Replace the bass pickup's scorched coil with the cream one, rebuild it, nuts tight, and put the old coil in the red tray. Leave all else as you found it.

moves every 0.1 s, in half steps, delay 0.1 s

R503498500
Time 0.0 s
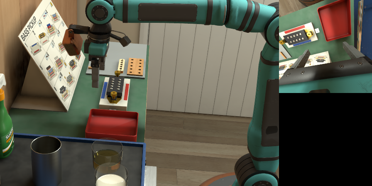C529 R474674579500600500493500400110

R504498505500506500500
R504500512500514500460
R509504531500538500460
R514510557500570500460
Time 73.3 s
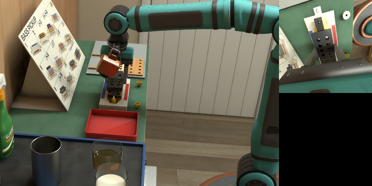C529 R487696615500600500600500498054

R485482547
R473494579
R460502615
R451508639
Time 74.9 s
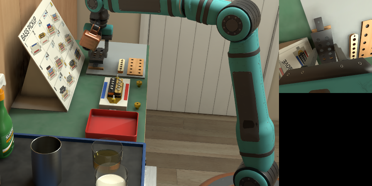C529 R465703676500600500600500498054

hold
hold
hold
hold
R502498499500500500512
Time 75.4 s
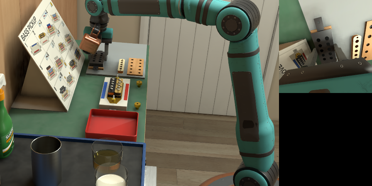C529 R465705676500600500600500498054

hold
hold
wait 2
R500488497
R502476496
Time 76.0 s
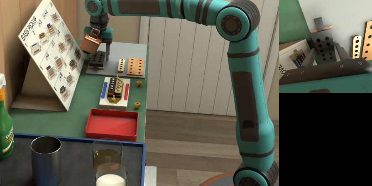C529 R465706676500600500600500498066

R502450496
R504430492501504502500
R512428473500518500500
R522442447500536500540
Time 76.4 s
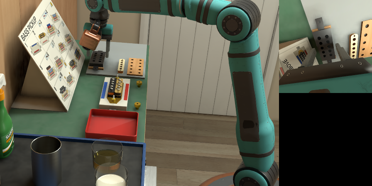C529 R465698676500600500600500497066

R539462409500564500540
R551480377500590500529
R561490354500608500500
R566494343500616500500
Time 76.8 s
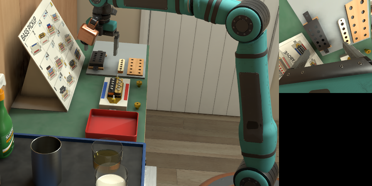C529 R471693662500600500592500462110

R568496339500620500500
R568496336500620500500
R568498339498618501500
R564500347498612501500
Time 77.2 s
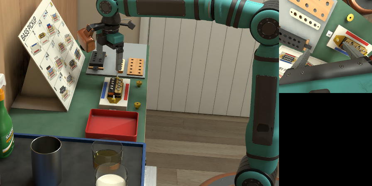C529 R481692636500600501550500414110

R553504376498592501500
R540510408498568501500
R524514446498540501500
R512516473499520498500
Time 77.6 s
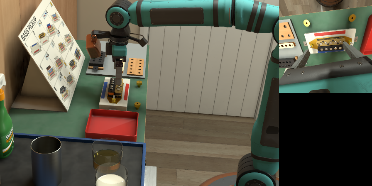C529 R488693619500600501506501400110

hold
hold
hold
hold
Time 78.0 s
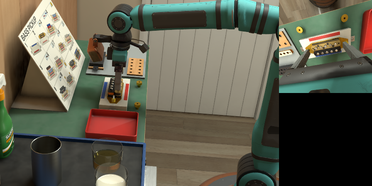C529 R490695615500600500498500400110

R502500499
R502504499
R502512499
R502520499
R503526500
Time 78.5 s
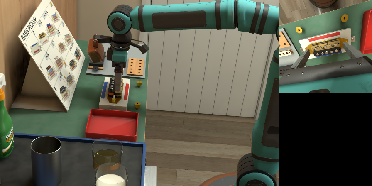C529 R490696615500600500498500400110

R503526500
R503520500
R502512499
R502506499
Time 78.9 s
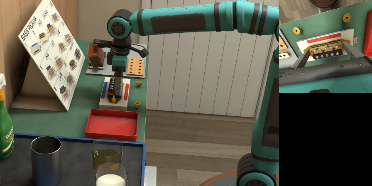C529 R490701615500600500498500400110

hold
hold
R502498499500500503481
hold
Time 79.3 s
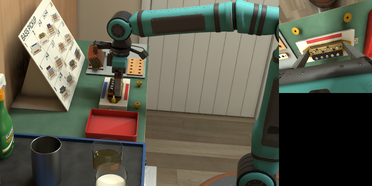C529 R490701615500600500498500400110

R503498500
R503498500500500500500
hold
hold
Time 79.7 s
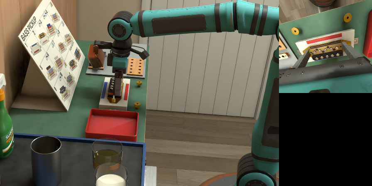C529 R490701615500600500498500400104

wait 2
R502496499
R502494499
R502488499
R502480499
R502474499
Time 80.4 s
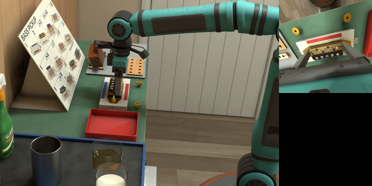C529 R490701615500600500498500400104

R503470500
R503466500
R502466499
R501468492500504500500
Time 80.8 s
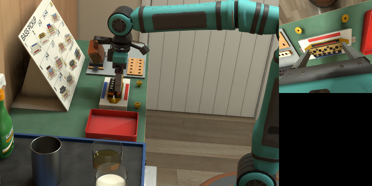C529 R490696615500600500498500400104

R501474479500510500500
R500482444500526500500
R497490408500542500500
R496496371500560500500
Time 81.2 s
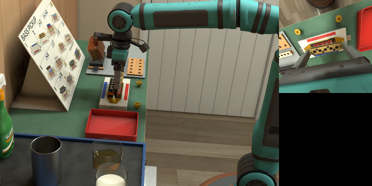C529 R490693611500600500490500401104

R497500346500570500500
R497502333500576500500
R497502330498578501500
R498504337498576501500
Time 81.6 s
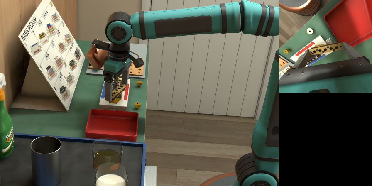C529 R488693584500600501449501414104

R498506350497570500500
R498518386497552500500
R500526424497536500500
R501528462
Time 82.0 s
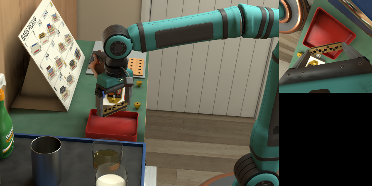C529 R488695565500600501426500433104

R502522483
hold
R502506499
hold
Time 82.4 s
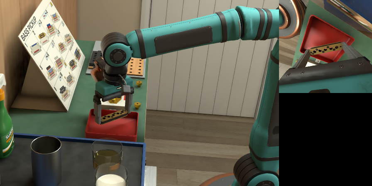C529 R488699561500600500422500437104

hold
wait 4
R502498503
hold
hold
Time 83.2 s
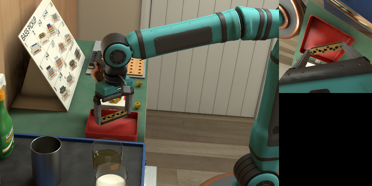C529 R488699561500600500422500437104

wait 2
R501500502
R501506502
R501518502
R502530499
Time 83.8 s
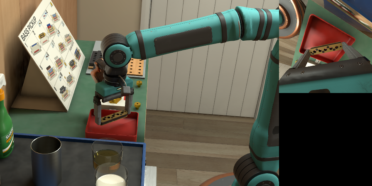C529 R488700562500600500422500437104

R502538499
R502542499
R501534502
R501522502
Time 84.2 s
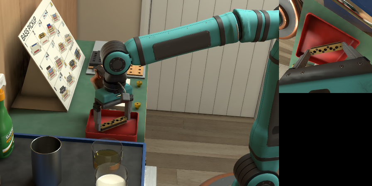C529 R488707561500600500422500437104

hold
hold
hold
hold
R503498500500500500510
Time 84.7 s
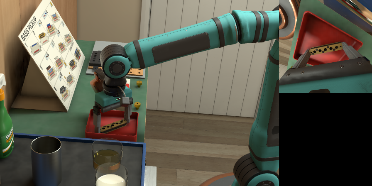C529 R488708562500600500422500437104

hold
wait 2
R503494500
R503484500
R503464500
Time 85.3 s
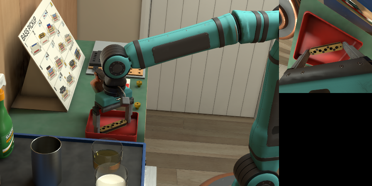C529 R488708561500600500422500437110

R501438502
R502422509
R502418522500496500500
R502436552500488500500
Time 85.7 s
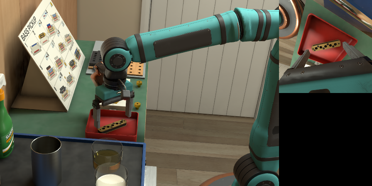C529 R488699562500600500422500437110

R503460592500480500500
R504482629500472500500
R503494654500466500500
R504500666501464502500
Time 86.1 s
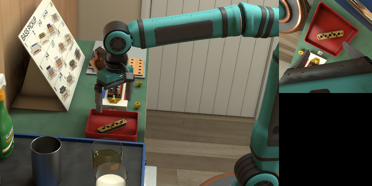C529 R488693576500600499429500429110

R505502673501462502500
R505502676501462502500
R505502676503462500500
R505502676503462500500
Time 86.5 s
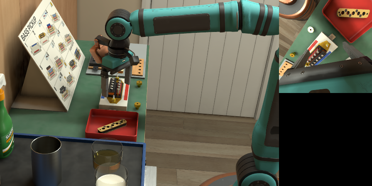C529 R488693600500600499443499418110

R505502676503460500500
R505502676503460500500
R503504674503462500500
R503504674503462500500
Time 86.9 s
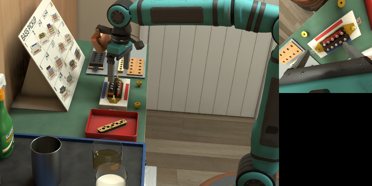C529 R489694627500600499462499407110

R505504673503462500500
R504506662503462500500
R505508640503464500500
R504518603502468499500
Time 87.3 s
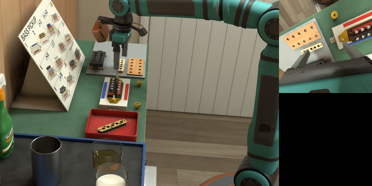C529 R489695654500600499482499402110

R503532563502476499500
R502538532
R501534512
R501522502501498502500
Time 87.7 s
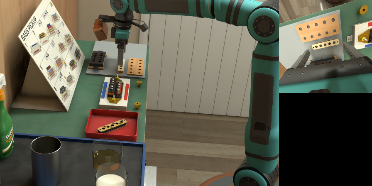C529 R489700668500600499497499400110

R502512499
hold
hold
hold
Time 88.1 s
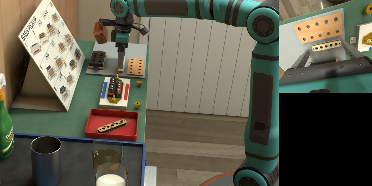C529 R489702668500600500498500400110

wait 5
R501496494
hold
hold
hold
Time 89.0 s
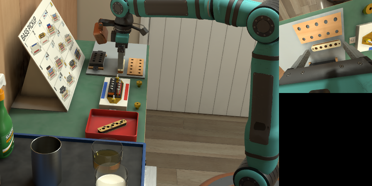C529 R489702668500600500498500400110

hold
R502500496
R501502494
R502506493
R502510496
R502518496
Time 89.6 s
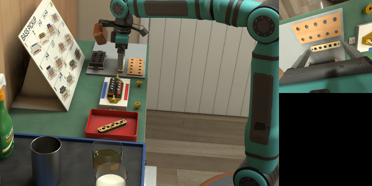C529 R489703667500600500498500400110

R503522498
R503522498
R502514499
hold
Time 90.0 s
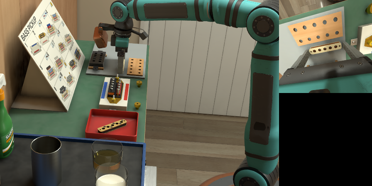C529 R489706667500600500498500400110

R500502497
hold
R503498498500500500481
R502498499
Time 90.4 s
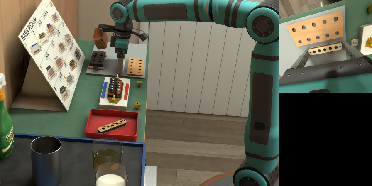C529 R489707667500600500498500400107

hold
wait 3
R502490499
R502480499
R502458496
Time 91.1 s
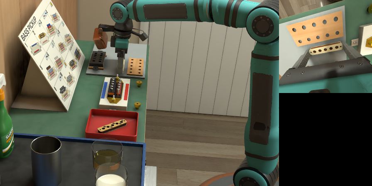C529 R489707667500600500498500400104

R503440488
R502434463
R503442432
R502458395
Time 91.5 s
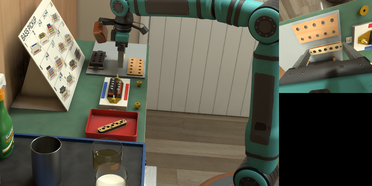C529 R489699665500600500498500400104

R503470366
R503480346
R504484338
R505486337
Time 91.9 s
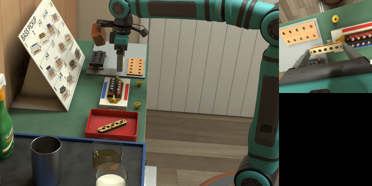C529 R489694644500600500498500400104

R506486344
R504490368
R503494399
R502504438
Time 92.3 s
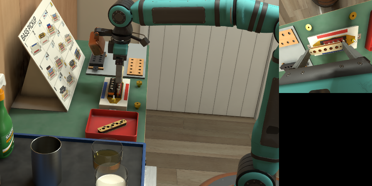C529 R490693621500600501498501400104

R503512468
R503514488
R502512496
hold
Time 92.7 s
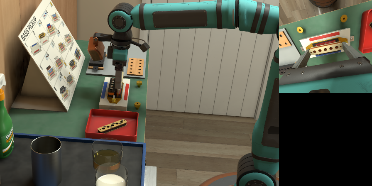C529 R490695615500600500498500400104

R502502499
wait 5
R503498500
hold
hold
hold
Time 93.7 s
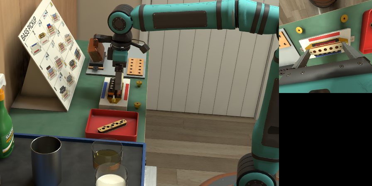C529 R490696615500600500498500400104

R500500500
R500504500
R500508500
R503510500
R503510500
R503512500
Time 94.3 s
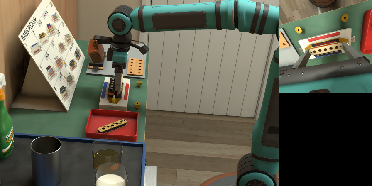C529 R490697615500600500498500400104

R502512499
R502512499
R502512499
R502512499
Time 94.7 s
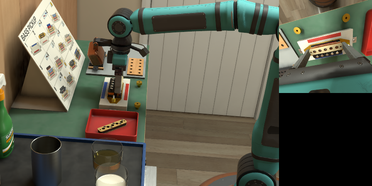C529 R490699615500600500498500400104

R502512499
R502510499
hold
hold
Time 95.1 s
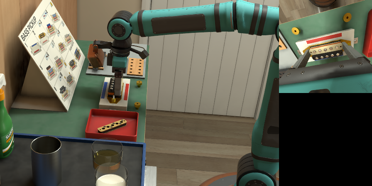C529 R490701615500600500498500400104

hold
R503500500500500500510
hold
hold
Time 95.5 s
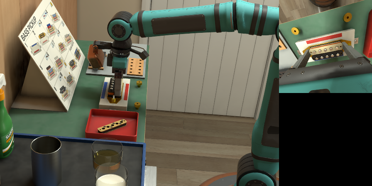C529 R490702615500600500498500400110

hold
R502492499
R502482499
R500464500
R501446502500498500500
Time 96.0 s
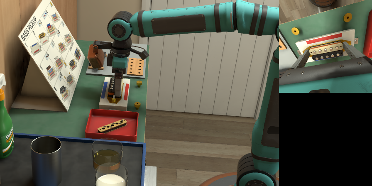C529 R490701615500600500498500400110

R497444515500490500460
R487458538500474500460
R472478572500452500467
R456494610500428500500
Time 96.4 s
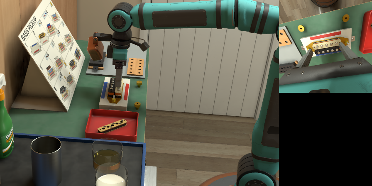C529 R488693618500600500505500400068

R445502638500408500500
R439504656500398500500
R436504663500392500500
R438504665501390502500
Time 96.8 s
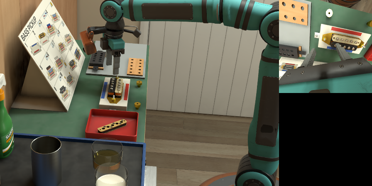C529 R481693636500600499545499411067

R438506662503390500500
R440506658503390500500
R448510636503396500500
R461520603500408500500
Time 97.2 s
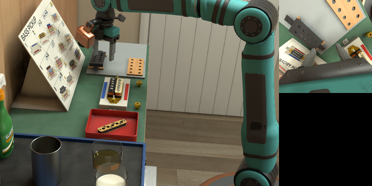C529 R470695665500600499591500459067

R476524564500430500500
R487526533503456500500
R494518512503478500500
hold
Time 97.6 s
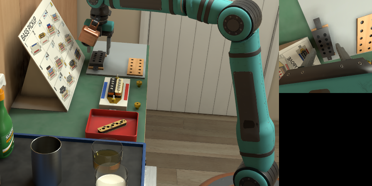C529 R465699676500600500600500495067

hold
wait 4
R502496496
hold
hold
